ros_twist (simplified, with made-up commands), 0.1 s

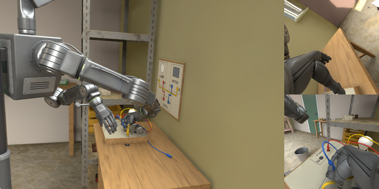R 480 -115 66, -60 22 -77, 34 94 0, 2, tips 14 29 90, 16 48 92, 6 38 52, -8 37 46, -18 35 43. L 323 -171 109, 33 -6 -94, 18 98 0, 81, tips 13 10 103, 18 -89 104, 3 -90 105, -11 -90 102, -24 -88 86. Base. Camera -267 -942 492, 71 67 -21, 69 -72 7

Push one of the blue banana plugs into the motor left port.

right_twist: {linear: {x: 0.002, y: -0.009, z: -0.009}, angular: {x: 0.00, y: 0.00, z: 0.00}}
right_gripper: {position: 0.000}
right_thumb: {thumb_x: 0.000, thumb_y: 0.000, thumb_z: 0.000}
right_index: {index_x: 0.000, index_y: 0.000, index_z: 0.000}
right_middle: {middle_x: 0.000, middle_y: 0.000, middle_z: 0.000}
right_ring: {ring_x: 0.000, ring_y: 0.000, ring_z: 0.000}
right_little: {little_x: 0.000, little_y: 0.000, little_z: 0.000}
left_twist: {linear: {x: 0.000, y: 0.000, z: 0.000}, angular: {x: 0.00, y: 0.00, z: 0.00}}
left_gripper: {position: 0.081}
left_thumb: {thumb_x: 0.000, thumb_y: 0.000, thumb_z: 0.000}
left_index: {index_x: 0.000, index_y: 0.000, index_z: 0.000}
left_middle: {middle_x: 0.000, middle_y: 0.000, middle_z: 0.000}
left_ring: {ring_x: 0.000, ring_y: 0.000, ring_z: 0.000}
left_little: {little_x: 0.000, little_y: 0.000, little_z: 0.000}
cmd_vel: {linear: {x: 0.000, y: 0.000}, angular: {z: 0.00}}
